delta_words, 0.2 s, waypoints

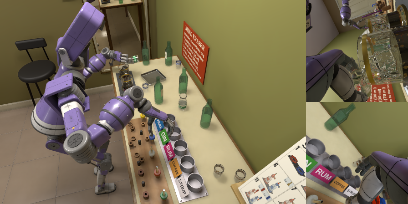R 1 754 588, 2 90 -43, 100 1 7, 64, tips 15 7 124, 21 87 125, 4 86 125, -13 87 121. L -189 802 1299, 99 16 1, -7 41 91, 44, tips 15 -12 124, 24 -71 125, 7 -70 125, -10 -43 55. Base. Camera 956, -3 69 73, 100 4 0

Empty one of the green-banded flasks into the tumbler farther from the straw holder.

R right 0 open 1t500500500i500500500r500500500 L left 3 up 4 tipaway 1 tipright 5 close 15t503462490i497521494m499519493r500500500 B500500500
